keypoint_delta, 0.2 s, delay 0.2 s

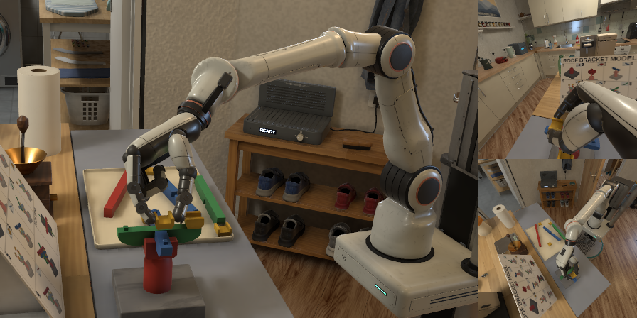R -92 515 1072, 20 75 -63, -96 3 -27, 14, tips 22 42 176, 22 90 177, 10 64 89, -14 60 79, -31 60 72. Base. Camera 709, 3 35 93, 100 -7 0

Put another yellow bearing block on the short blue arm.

R503503491485502496512501504t501509498i501492498m500500500r500500500l501500500 B500500500
